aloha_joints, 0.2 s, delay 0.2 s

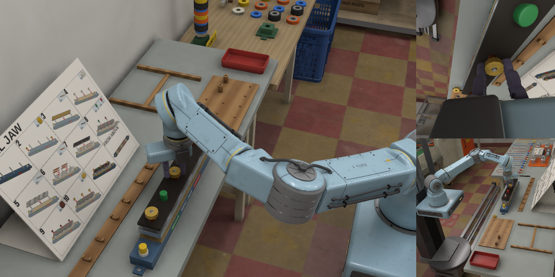R joints -55 75 -91 88 39 113 164, 606 156 110, 0 0 -100, 81 58 0, 27. Torso joints 505. Base. Camera 238 989 1003, 25 -71 -66, -94 -33 0
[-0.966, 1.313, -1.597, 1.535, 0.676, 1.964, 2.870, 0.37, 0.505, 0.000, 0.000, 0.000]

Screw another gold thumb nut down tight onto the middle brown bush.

[-0.958, 1.258, -1.528, 1.539, 0.663, 1.872, 2.641, 0.58, 0.505, 0.000, 0.000, 0.000]
